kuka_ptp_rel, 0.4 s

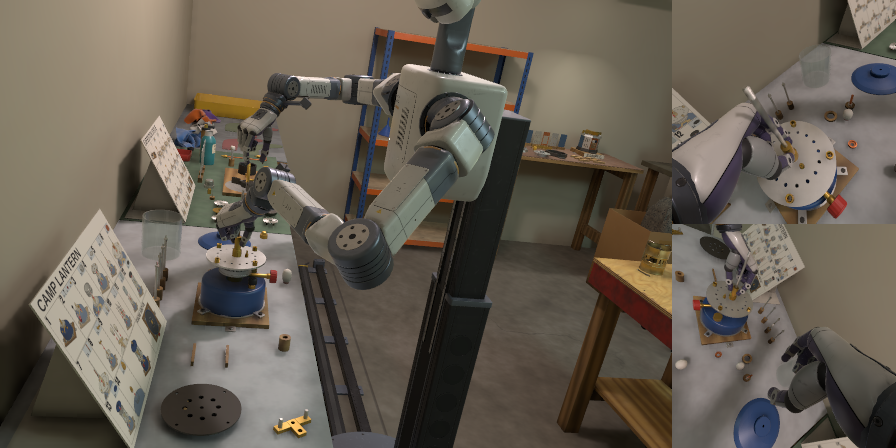R joints 47 81 -51 125 86 -54 -4, 444 -273 1134, 0 0 -100, 71 71 0, 27, tips 15 18 124, 15 76 125, 6 44 75, -10 40 67, -21 39 60. L joints 44 35 -68 112 38 -58 55, 475 6 1000, -15 -31 -94, -92 39 2, 1, tips 13 -35 124, 20 -59 126, 6 -44 66, -10 -40 59, -21 -40 54. Torso joints 862. Base. Camera 513 1325 1538, -19 -92 -33, -98 14 15

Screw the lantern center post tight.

R: PTP_REL {A1 0.13, A2 -0.21, A3 0.02, A4 0.19, A5 -0.33, A6 -0.26, A7 0.44}
R: GRIP(27.4)
L: PTP_REL {A1 10.05, A2 -2.70, A3 -4.97, A4 -15.94, A5 41.75, A6 2.02, A7 -55.05}
L: GRIP(0.0)
L: SET_thumb({thumb_x 1.4, thumb_y 0.7, thumb_z 0.3})
L: SET_middle({middle_x 0.0, middle_y -0.5, middle_z -1.6})
L: SET_ring({ring_x -0.4, ring_y -0.8, ring_z -1.0})
L: SET_little({little_x -0.6, little_y -1.8, little_z -3.1})
